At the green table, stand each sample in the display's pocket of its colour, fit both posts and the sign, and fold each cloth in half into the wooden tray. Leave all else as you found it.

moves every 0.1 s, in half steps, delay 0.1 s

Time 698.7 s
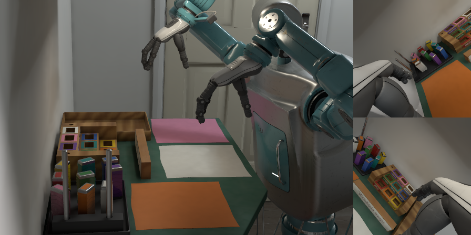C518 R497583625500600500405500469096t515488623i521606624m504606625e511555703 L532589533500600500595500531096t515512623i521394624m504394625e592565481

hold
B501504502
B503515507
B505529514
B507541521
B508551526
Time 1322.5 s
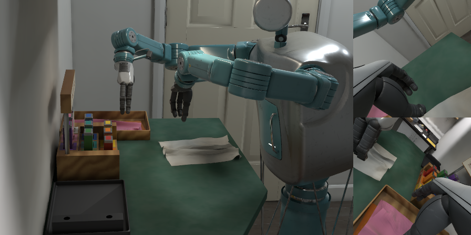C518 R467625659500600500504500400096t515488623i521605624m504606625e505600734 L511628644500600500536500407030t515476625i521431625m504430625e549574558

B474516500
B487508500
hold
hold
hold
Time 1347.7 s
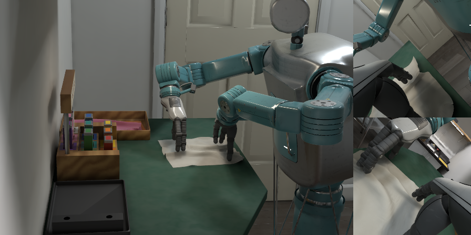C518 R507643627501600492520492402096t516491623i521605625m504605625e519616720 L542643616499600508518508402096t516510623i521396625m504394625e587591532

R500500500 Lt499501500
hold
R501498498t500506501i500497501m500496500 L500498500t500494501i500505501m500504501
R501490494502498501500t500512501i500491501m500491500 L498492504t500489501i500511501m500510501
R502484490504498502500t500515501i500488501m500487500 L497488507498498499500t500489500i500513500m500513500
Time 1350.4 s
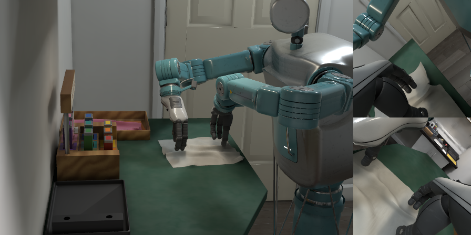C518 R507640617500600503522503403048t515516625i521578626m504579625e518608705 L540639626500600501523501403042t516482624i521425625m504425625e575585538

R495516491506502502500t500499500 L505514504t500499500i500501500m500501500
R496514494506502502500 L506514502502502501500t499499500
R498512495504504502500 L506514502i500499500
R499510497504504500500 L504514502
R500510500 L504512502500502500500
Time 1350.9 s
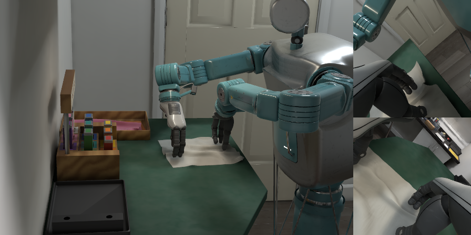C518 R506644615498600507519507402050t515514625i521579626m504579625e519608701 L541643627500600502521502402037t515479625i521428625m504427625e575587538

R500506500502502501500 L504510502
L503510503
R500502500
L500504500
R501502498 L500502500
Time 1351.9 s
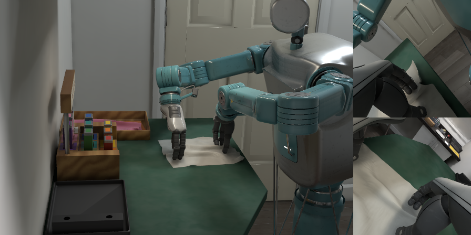C518 R506645613499600509518509402049t515514625i521577625m504578625e520608699 L542646628500600502521502402037t515479624i521427625m504427625e574588538

R502502490
R501502492i500504500m500502501
R501502494
hold
R501498498m499503500
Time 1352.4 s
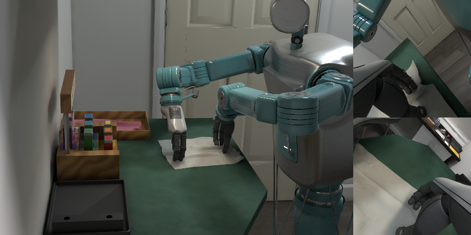C518 R507645611499600509518509402049t515514625i521579625m504578625e520608697 L542646628500600502521502402037t515480624i521427625m504427625e574588538

R500496500m499504500
R499490502i500501500
R498486506i500498500m501500500
R498488514496500498500m501498500 Lt501500500
R497490523494500499500
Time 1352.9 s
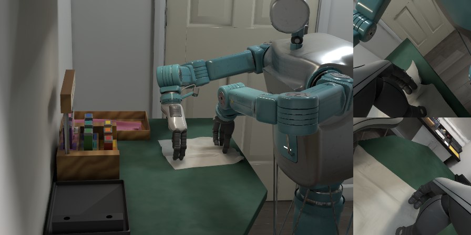C518 R507644611498600509518509402052t515514625i521581625m504581625e520607697 L542646628500600502521502402037t515479624i521427625m504427625e574588538

R495494526492500499500
R496498524492500499500e492508538
R498502519493500497500e495508531 Lt502499500
R498504514494500498500
hold
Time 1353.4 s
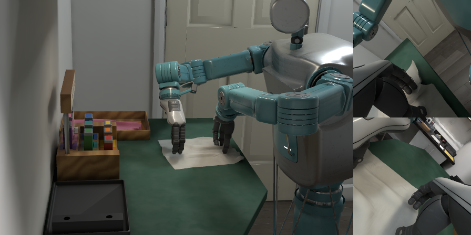C518 R506642617500600502518502402050t515514625i521579625m504579625e518609706 L542646628500600502521502402037t515479624i521427625m504427625e574588538

hold
hold
R499502502500498500500
R499504502
R499508502498496499500 L500502500502502501500
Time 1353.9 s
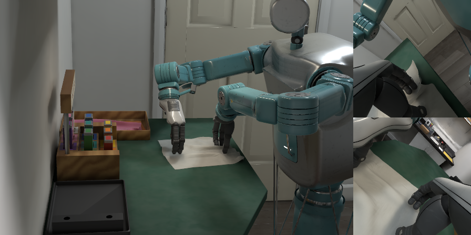C518 R506643618500600501518501402050t515514625i521579625m504579625e518610707 L542646628500600502521502402037t515479624i521427625m504427625e574588538

R500510500498496499500
R500512500500496500500 L501504498
R502512501499494502500
R501508503
R499506502500498500500 Lt501500500
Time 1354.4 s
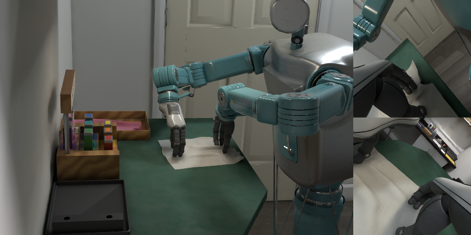C518 R506646618500600499523499403050t515514625i521579625m504579625e519612707 L542646627499600502520502402037t515479624i521427625m504427625e575589538

hold
R500502500500498500500
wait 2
R500502500
R500504500 Lt500501500
L500506500
R500506500
hold
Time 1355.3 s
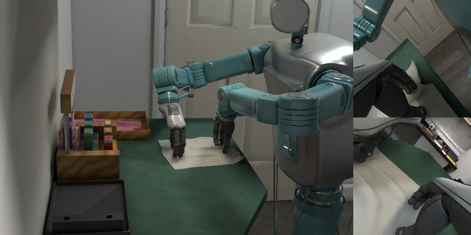C518 R506646618500600500524500403050t515514625i521579625m504579625e519612707 L542646628499600502520502402037t515479624i521427625m504427625e575589538

R500508500 Lt501500501
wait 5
R500506500501502498500m499501500 L500504500498500499500
R500508500503502499500 Lt501501500
Rt500501499 L500506500499500497500
hold
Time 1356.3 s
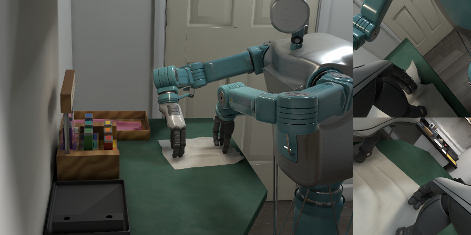C518 R506646618500600500523500403050t515514624i521579625m504579625e519612707 L542646628500600501520501402037t515479625i521427625m504427625e574588539

R497506501m500501501 L501504498500500500500
Rt500500501 L501504498
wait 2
Rt500499500
hold
Rm500502501
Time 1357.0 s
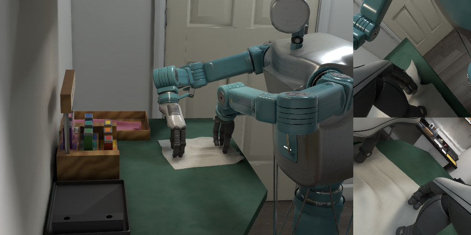C518 R506646618500600500523500403050t515514624i521579625m504579625e519612707 L542646628500600500520500402037t515479624i521427625m504428625e574588539

Li501501500
R499508502t500505500i500495500m500495500 L500506500t500495500i500505500m500505500
L500506500498500499500
R499508502503500499500i500495500 L500506500496500498500i500506500m500505500
Rt500505500i500495500m501500500 Lt500494500i500507500m500505500
Ri500495500 Lt500495500i500502500m500505500
Rt500505500i500495500 Lt500495500m500505500
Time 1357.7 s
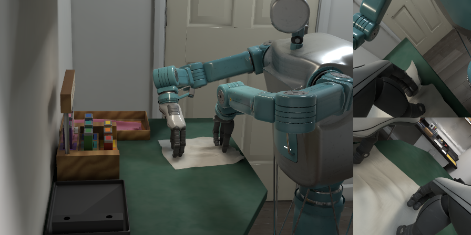C518 R506646618500600500523500403043t515517625i521573625m504578625e519612707 L542646628500600500520500402026t515473625i521430626m504434625e573588539

Rt500505500i500495500 L500506496t500495500m500505500
Rt500506500i500499500 Lt500495500m500505500
Rt500506500m499500500 Lt500495500m500505500
Rt500506499 Lt500495500m500505500
Rt500507499 Lt500495500m500505500
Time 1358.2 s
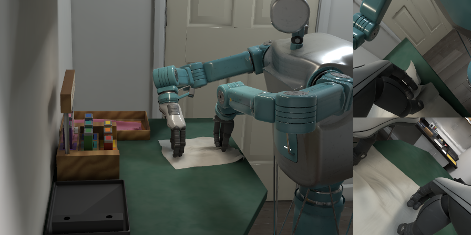C518 R506646618500600501523500403040t515521625i521573626m504578625e519612707 L542646628500600500520500402016t515466625i521429626m504442626e573588539

Lt500495500m500506500
Rt500504500 Lt500495499m500501499
Rt500503500 Lt500494500
Rt500503500 Lt500494500
Rt500504500 Lt500494500
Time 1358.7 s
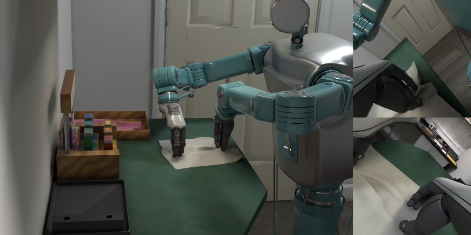C518 R506646618500600500523500403033t515527624i521573626m504578625e519612707 L542646628500600499520499402010t515461625i521430626m504442626e573588539

Lt500494499i500502499
Rt500505500 Lt501490496i500507498m500504498
Lt502483493i500511497m500507497
Rt500502499i500498499 L500504500t502478490i500513496m500509496
Rt501509497i500492498m500496499 Lt501484493i500509498
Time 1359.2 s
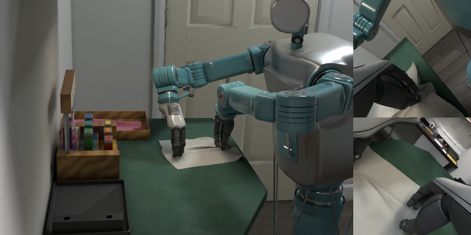C518 R506646618500600501523501403032t515529625i521573626m504578625e519612707 L542646628500600499520499402000t516454623i521438624m504441625e573588539

Rt502516495i499488498m500494499 L499506497t501485493
R498508499t502520494i499487498m500492499
hold
Ri500495498m500494499 Li499507498
R497508503t500504499i500496499m500494499
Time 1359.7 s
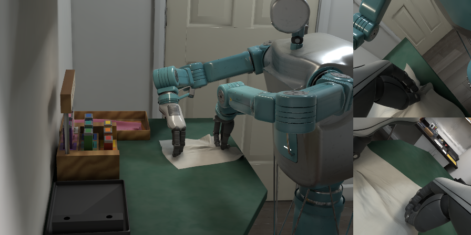C518 R506646618500600500523500403004t517547619i520559623m504573624e519612707 L542646628500600499520499402000t516453623i521439624m504442625e573588539

hold
R500500500500500500500t499489505i501503503m500502502 L498500499500500500500
Rt499490505i501502502m500503502
Rt499493504i501500501 Lm501508497
Rt500500502i500498501
Rt500502501i500497501
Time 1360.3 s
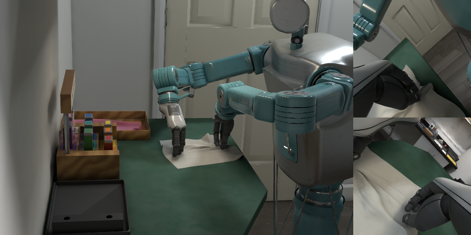C518 R506646618500600500523500403011t515540624i521559625m504572625e519612707 L542646628500600499519499402000t516453623i521439624m504442625e573588539

Rt500504500i500496500
Rt500506500i500494500
Rt500497500i500504499m500488500
R498504499t500483498i500512500m500494500
R498500499t500473497i500517500m500502500
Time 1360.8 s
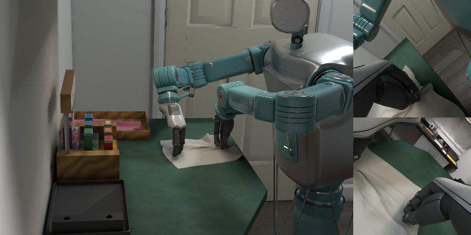C518 R506646618500600500523500403007t515541625i521557625m504568626e519612707 L542646628500600499520499402000t516453623i521439624m504442625e573588539

R498494499t500466495i500519500m500513499 L500502500
R500488500t500480499i500516500m500516500
R501484498t500493501i500510500m500509500
R500482500t500502502i500503500m500502500
R500484504498498499500t500504501
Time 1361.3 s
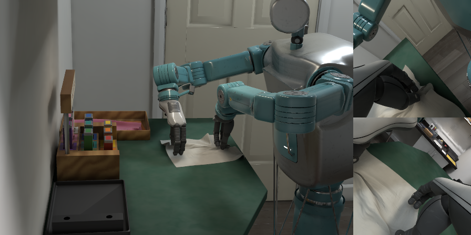C518 R506643618500600500523500403056t515510624i521581626m504582625e519611706 L542646628500600499520499402000t516453623i521439624m504442625e573588539

R502488510496496498500
R502492512494498498500
R501496513494500498500
R498500514494500499500
R497502516492500499500
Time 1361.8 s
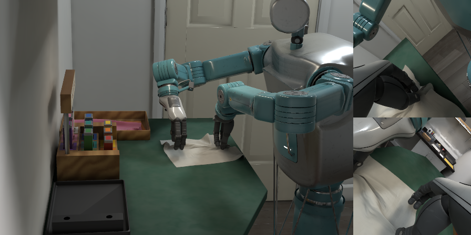C518 R506641621501600496525496403052t515513624i521580625m504580625e518611710 L542646628500600499520499402000t516453623i521439624m504442625e573588539

R496506514
R498512510496500498500
R499516506
R500518504
R499516502
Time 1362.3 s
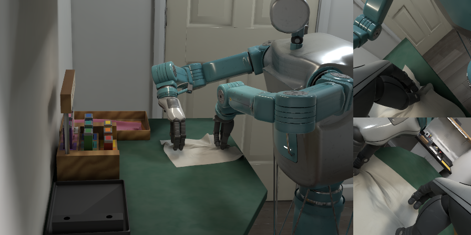C518 R506643623502600492525492403052t515513624i521580625m504580625e519615714 L542646628500600499520499402000t516453623i521439624m504442625e573588539

R500514500
R498510499
R500506500
R499504502
hold
R498504506t500500501
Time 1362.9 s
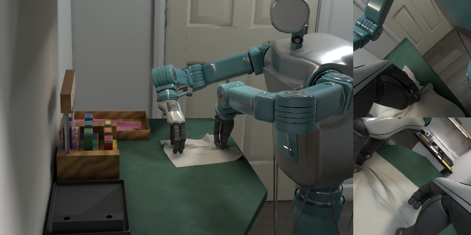C518 R506645624502600492525492403052t515513624i521580625m504580625e519616715 L542646628500600499520499402000t516453623i521439624m504442625e573588539

R499504508
R497504512
R497506512
R498506510t500495500
R499504508t500493500
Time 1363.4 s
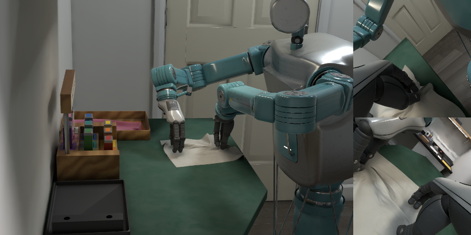C518 R506645625502600492525492403047t515518624i521580625m504580625e519616716 L542646628500600499520499402000t516453623i521439624m504442625e573588539

R499502506t500492500
R498498504t500492500
R499494497t500493500
R501488492502500501500
R503488484504500500500t500501500
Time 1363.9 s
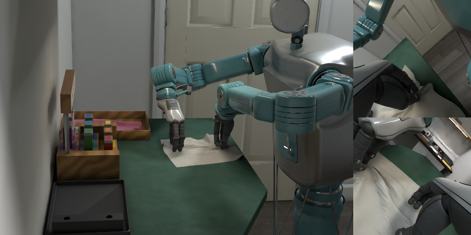C518 R505645626502600492524492403054t515511624i521580625m504580625e519616717 L542646628500600499520499402000t516453623i521439624m504442625e573588539

R502492479506500501500t500503500
R504498476508500501500t500504500
R504502476507500503500
R502504479507500503500
R502504486506500502500
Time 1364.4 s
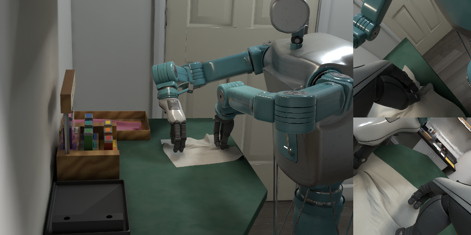C518 R506643621501600498525498403052t515513624i521580625m504580625e519613710 L542646628500600499520499402000t516453623i521439624m504442625e573588539

hold
R501502498
hold
hold
hold
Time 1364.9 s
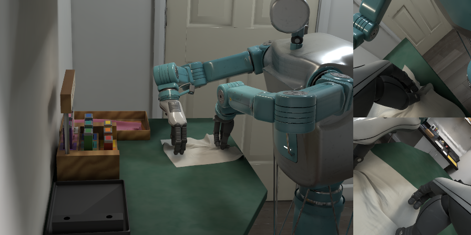C518 R507644619500600501525501403052t515513624i521580625m504580625e519612707 L542646628500600499520499402000t516453623i521439624m504442625e573588539

hold
R500502500
R500504500499498502500
R502506501498498504500
R502506501500498504500
R501506503500498504500
R502504501498498504500
